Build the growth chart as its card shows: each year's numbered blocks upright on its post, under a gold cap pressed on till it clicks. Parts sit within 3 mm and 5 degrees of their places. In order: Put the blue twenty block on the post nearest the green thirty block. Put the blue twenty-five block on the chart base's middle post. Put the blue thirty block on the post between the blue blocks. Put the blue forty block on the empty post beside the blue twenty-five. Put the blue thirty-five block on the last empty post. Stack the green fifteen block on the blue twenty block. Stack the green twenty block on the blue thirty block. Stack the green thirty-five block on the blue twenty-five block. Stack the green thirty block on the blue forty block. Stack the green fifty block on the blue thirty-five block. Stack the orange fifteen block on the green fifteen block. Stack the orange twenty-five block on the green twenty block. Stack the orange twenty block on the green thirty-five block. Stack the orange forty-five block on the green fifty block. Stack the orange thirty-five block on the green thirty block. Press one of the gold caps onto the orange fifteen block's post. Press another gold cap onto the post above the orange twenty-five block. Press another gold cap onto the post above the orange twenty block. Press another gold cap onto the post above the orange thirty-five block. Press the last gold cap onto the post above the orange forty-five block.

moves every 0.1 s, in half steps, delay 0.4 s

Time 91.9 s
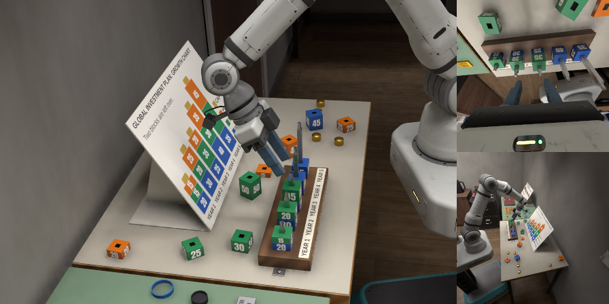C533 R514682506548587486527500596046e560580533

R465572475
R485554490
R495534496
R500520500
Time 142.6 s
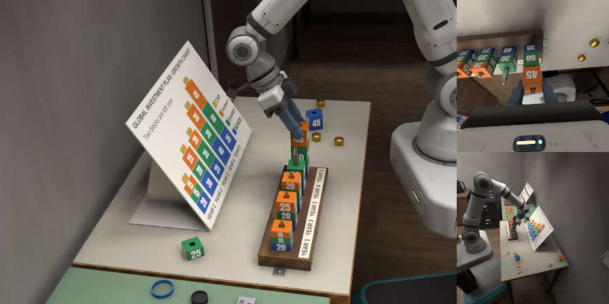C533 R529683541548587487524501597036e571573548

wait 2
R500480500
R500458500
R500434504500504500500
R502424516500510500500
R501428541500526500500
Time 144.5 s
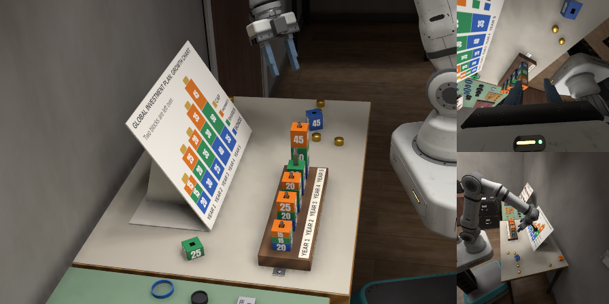C533 R523663579519586453592501540046e582570565

R439524587502574501500
R431524584502572501500
R429528584502572501500
R424530581500572500500
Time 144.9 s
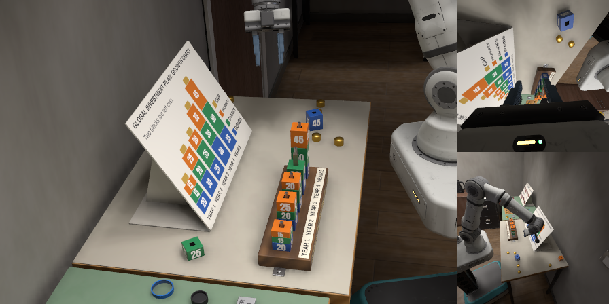C533 R514666598495586450600501490046e580574575

R420532580502574501500
R417534576502572501500
R414538573502572501500
R411540570502572501500
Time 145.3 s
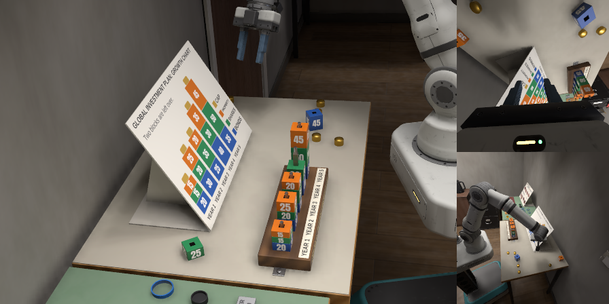C533 R501671616471586458582500443046e576578583

R408542568502572501500
R405546563502570501500
R402552560502568501500
R408560551502562501500
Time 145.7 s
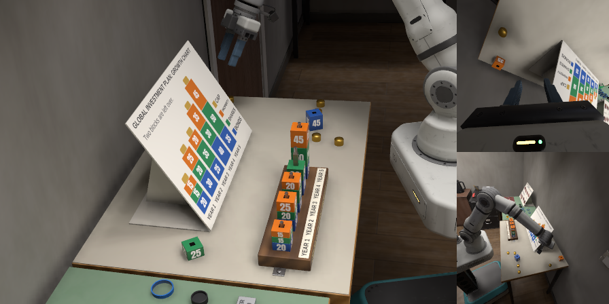C533 R485678632455586477545499411046e570584589

R418562542502554501500
R442558526502536501500
R465550512502520501500
R486534503502508501500
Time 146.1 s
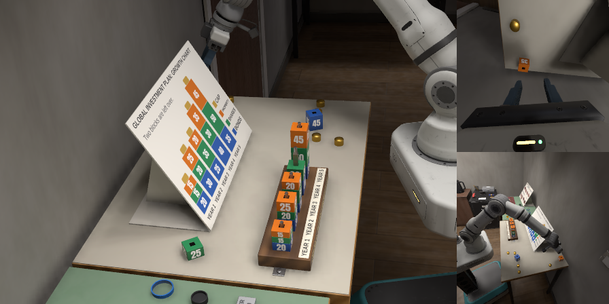C533 R467687645450587500498499400046e559593593

R496522498
R499510497
hold
hold
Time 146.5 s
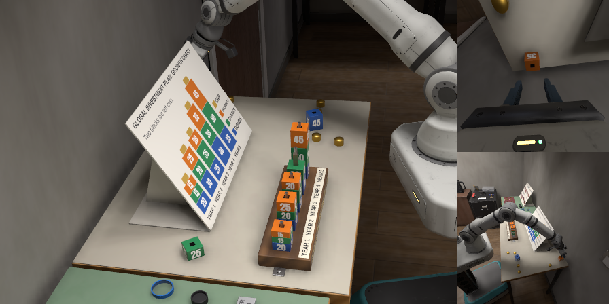C533 R455698652452587514471499404046e549605595

hold
R501512498
R501528498500498500500
R501546498
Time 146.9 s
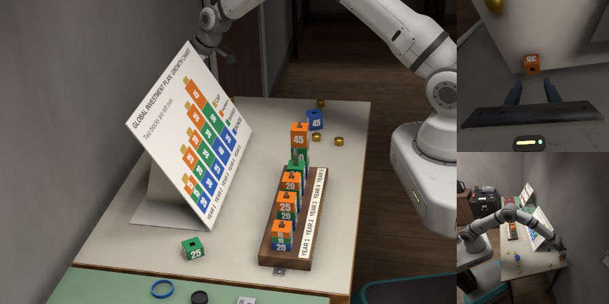C533 R454701652452586515470499405046e548606596

R500550500500498500500
R500544500
R500534500
R500520500
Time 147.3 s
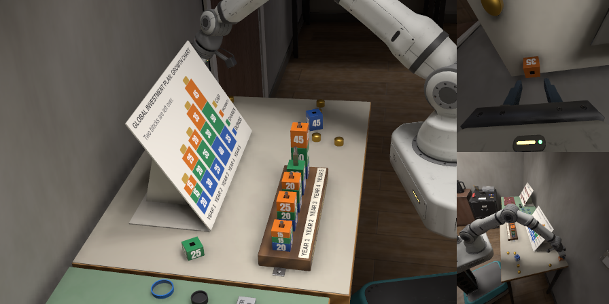C533 R454705652452586514471500404046e547607596

R500512500
R500506500
hold
hold
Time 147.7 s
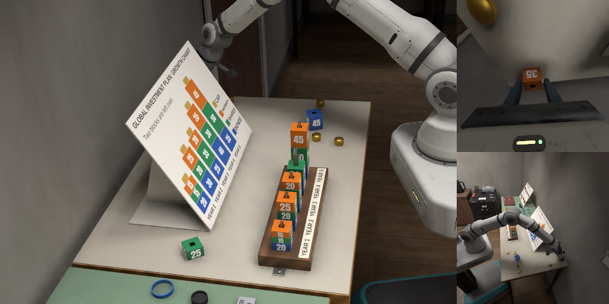C533 R454713652452586514471499404046e545611598

R500498500500500500460
R500498500500500500460
R500500500500500500460
hold
R502500501500500500464
hold
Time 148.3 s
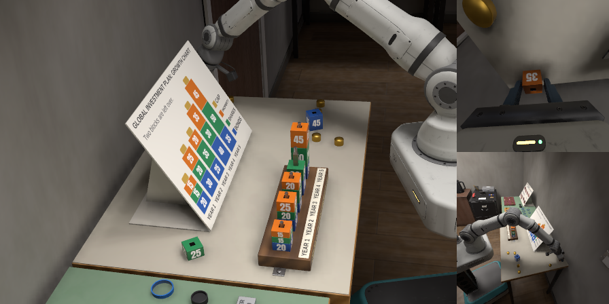C533 R454715652452586514471500404046e544612598

hold
hold
hold
hold
R500480500
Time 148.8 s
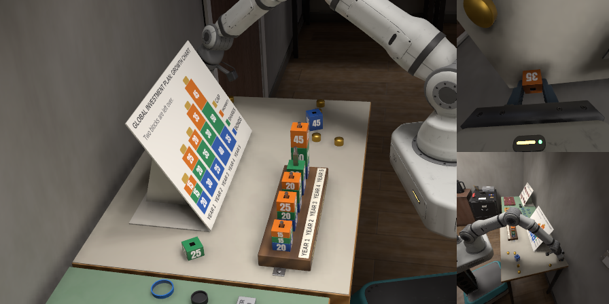C533 R454714652452586514471500404036e544612598

R501456498
R503424497500496500500
R512410492500492500500
R535406478500476500500
R561412456500460500500
R583422439500444500500
R590434427500436500500
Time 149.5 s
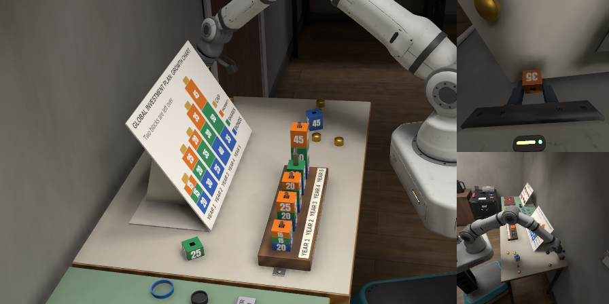C533 R454707651452586514472500404036e547608597

R593446419498430499500
R593452415498426499500
R592458412498426499500
R589462409498426499500
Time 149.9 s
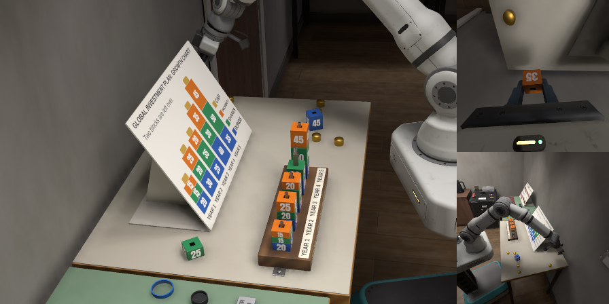C533 R465689644449586503495500400036e558594592

R586466405499424497500
R583470402499424497500
R577472400498424499500
R574474398498424499500
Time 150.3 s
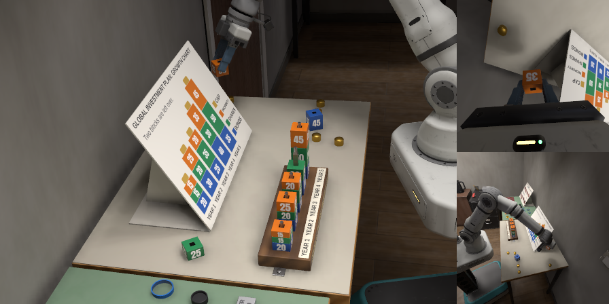C533 R483679628454586479543501410036e570583586

R570476397498422499500
R564478395501422498500
R559482392501422498500
R553484392499422497500
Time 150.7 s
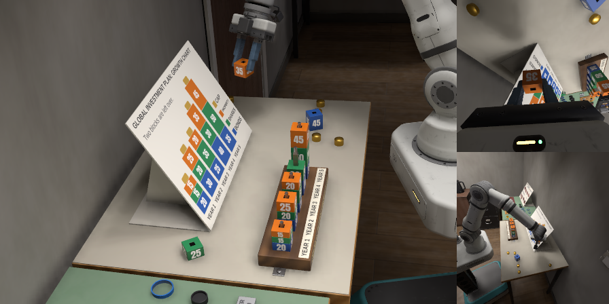C533 R499673608470586460581501442036e577576579

R549486390498424499500
R543486388498424499500
R538488386498422499500
R531494385498422499500
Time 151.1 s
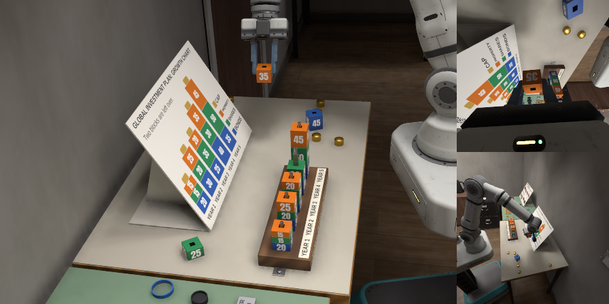C533 R512669588494587451600501490036e581572570

R523498384498424499500
R520502383500424500500
R511508382500424500500
R504518383500426500500
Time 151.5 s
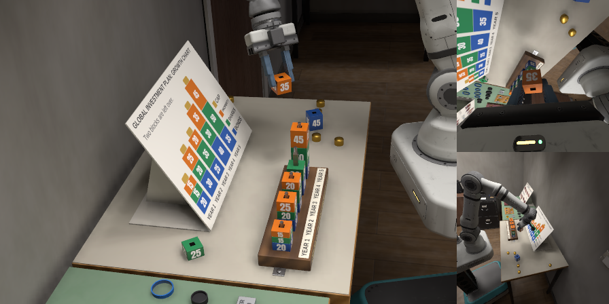C533 R521666566520587454591501542036e583569561

R498528398498438499500
R497538421498452499500
R498538456498474499500
R499532480500488500500
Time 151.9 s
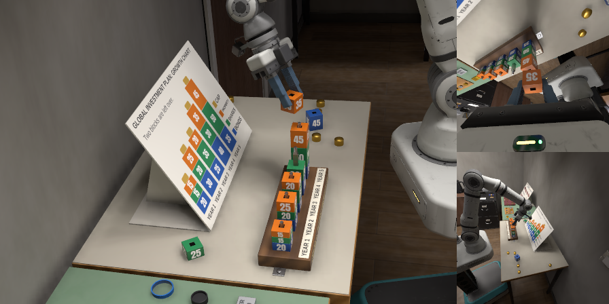C533 R526667543540587471558501582036e581569551

R500520496
R500512500
R498506499
hold
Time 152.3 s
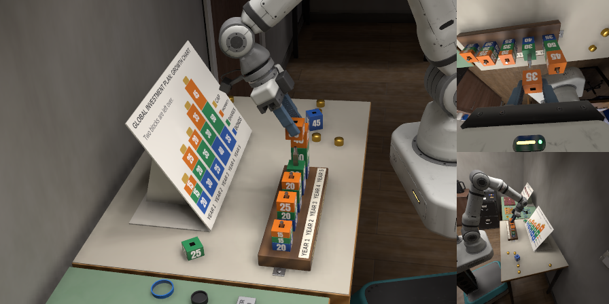C533 R525673527548586486526500597036e574572543

R500500500
hold
hold
R500504500
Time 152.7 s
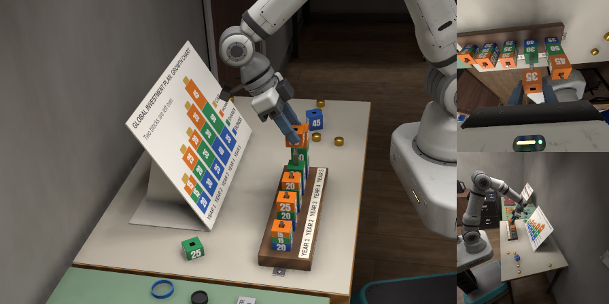C533 R525676526548587487525500597036e572573542

R500508500
R502512501
R502514501
R500518500
R498522499
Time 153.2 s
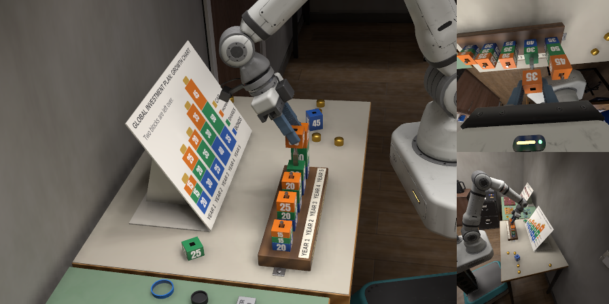C533 R525677526548587487525500597036e572573542

R500530500
R500536500
R500536500
R500532500
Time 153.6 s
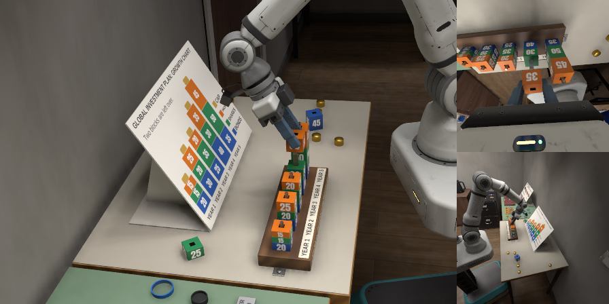C533 R525680526548587487525500597036e570574542

R500524500
R500514500500500500515
R500506500500500500510
hold
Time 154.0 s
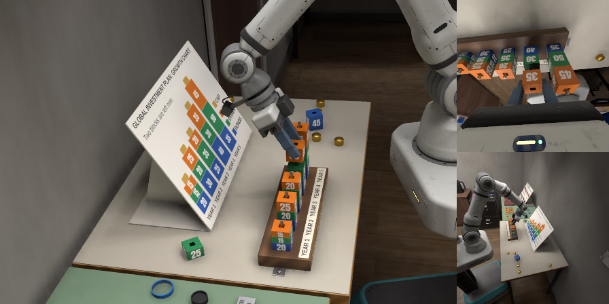C533 R525686526548587487525500597036e567576542

hold
hold
hold
R500480500
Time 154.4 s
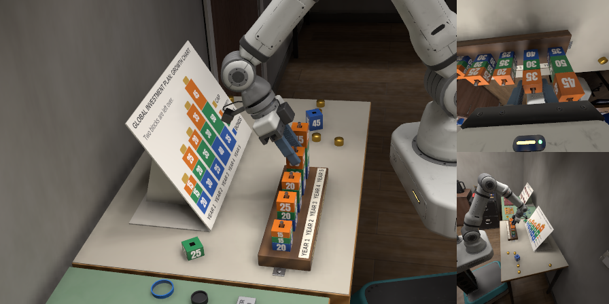C533 R525690526549586487525500597040e564577541

R500456500
R501426503
R504412506
R514420523
R527442545500500500490
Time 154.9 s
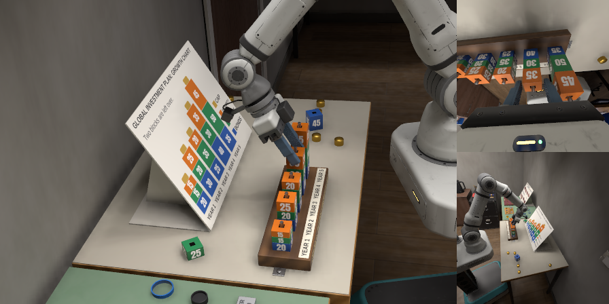C533 R525688526549586487525500597046e565577542

R546474577
R558498601
R566522613
R568538614
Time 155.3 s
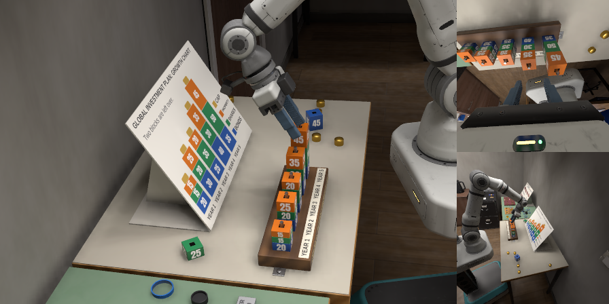C533 R527672529548587487525501597046e574572543

R567554611
R566564609
R561574605
R557582599
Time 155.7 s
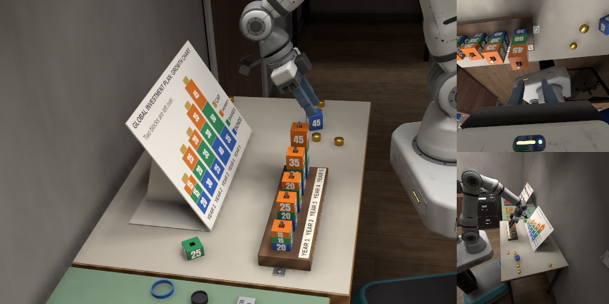C533 R538673549548587487525501597036e584568549

R549590587
R540594570
R525582545
R513564522
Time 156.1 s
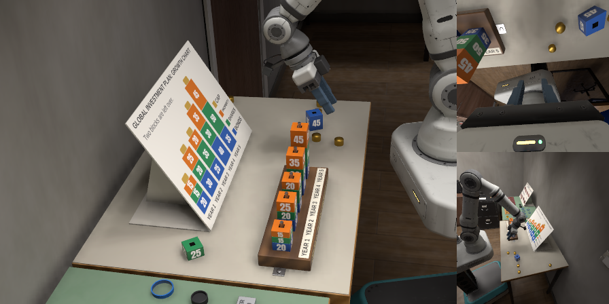C533 R551686570548587486526501597036e584569556

R503542508
R502526501
hold
hold
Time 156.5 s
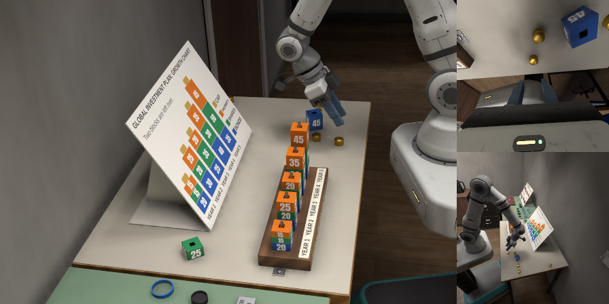C533 R558703582548587487526501597036e575574566

hold
R499518502
R499536502
R498546499
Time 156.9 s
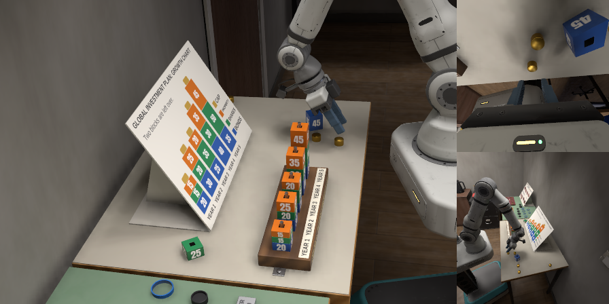C533 R558707582548587487525500597036e571576569

R498542499
R500532500
R500520500
R500508500
hold
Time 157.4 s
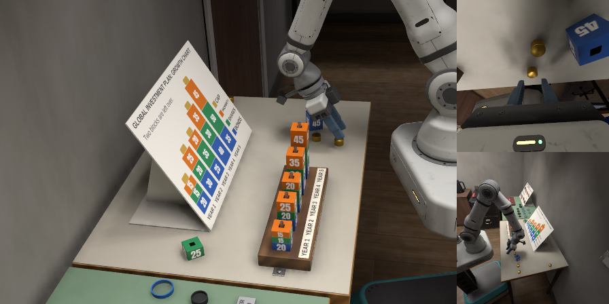C533 R558713583548587487525500597036e566579571

hold
R500500500500500500464
hold
hold
